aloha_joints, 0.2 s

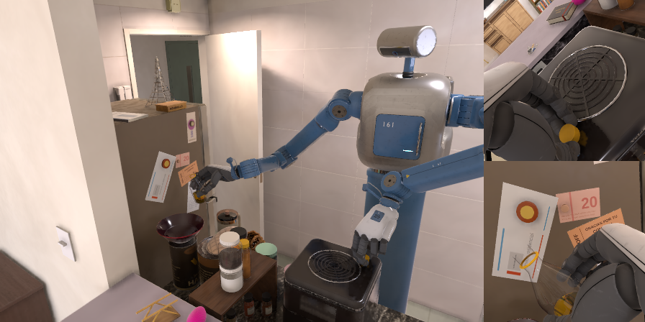R joints -21 42 21 118 -21 -89 131, 511 -806 1328, 61 -51 -60, -51 -84 19, 55, tips 22 27 177, 30 102 178, 6 106 177, -17 104 172, -40 102 155. L joints 98 20 -128 125 32 -63 109, 560 -29 1238, 0 0 -100, -94 34 0, 18, tips 21 -46 176, 34 -86 178, 9 -85 178, -14 -61 79, -31 -60 72. Torso joints 788. Camera 1602 94 1957, -81 -48 -34, -50 87 -3
[1.709, 0.352, -2.234, 2.183, 0.552, -1.093, 1.909, 0.14, 0.021, -0.046, 0.176, 0.034, -0.086, 0.178, 0.009, -0.085, 0.178, -0.014, -0.061, 0.079, -0.031, -0.060, 0.072, -0.358, 0.732, 0.373, 2.058, -0.364, -1.546, 2.290, 0.41, 0.022, 0.027, 0.177, 0.030, 0.102, 0.178, 0.006, 0.106, 0.177, -0.017, 0.104, 0.172, -0.040, 0.102, 0.155, 0.788]

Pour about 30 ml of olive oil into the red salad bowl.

[1.695, 0.349, -2.239, 2.173, 0.539, -1.093, 1.913, 0.03, 0.021, -0.049, 0.175, 0.034, -0.084, 0.178, 0.009, -0.085, 0.178, -0.015, -0.060, 0.079, -0.031, -0.059, 0.073, -0.340, 0.750, 0.353, 2.047, -0.359, -1.580, 2.255, 0.30, 0.023, 0.056, 0.170, 0.030, 0.089, 0.176, 0.006, 0.095, 0.175, -0.017, 0.101, 0.172, -0.040, 0.101, 0.155, 0.788]
